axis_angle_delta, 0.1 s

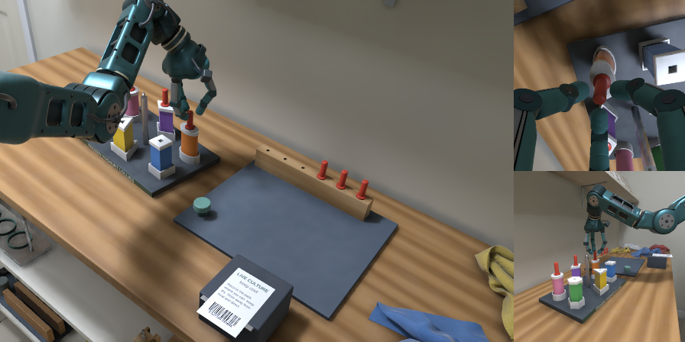R 622 139 155, 6 -8 -100, -65 76 -9, 25, tips 0 -20 152, 18 10 153, -18 11 153. Base. Camera -79 -485 711, 68 41 -61, 58 -81 10

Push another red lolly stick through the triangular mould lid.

position: 0.6 -1.5 2.2; rotation: 0.07 -0.31 0.95 1.6; gripper: 2.5; thumb: 0.0 0.0 0.0; index: 0.0 0.0 0.0; middle: 0.0 0.0 0.0
base: 0.0 0.0 0.0
